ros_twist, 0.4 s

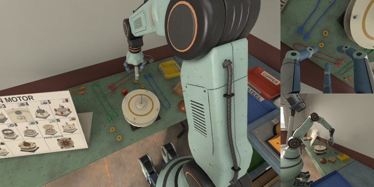R 503 -5 131, 0 1 -100, -22 98 1, 59, tips 0 -38 146, 33 19 146, -32 19 147. Base. Head -25 55. Camera 46 180 623, 52 -24 -82, -42 -91 0

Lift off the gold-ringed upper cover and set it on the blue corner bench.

twist: {linear: {x: -0.130, y: 0.037, z: 0.159}, angular: {x: 0.00, y: 0.01, z: -0.23}}
gripper: {position: 0.060}
thumb: {thumb_x: 0.000, thumb_y: 0.000, thumb_z: 0.000}
index: {index_x: 0.000, index_y: 0.000, index_z: 0.000}
middle: {middle_x: 0.000, middle_y: 0.000, middle_z: 0.000}
cmd_vel: {linear: {x: 0.000, y: 0.000}, angular: {z: 0.000}}
head: {pan: 0.00, tilt: 0.00}
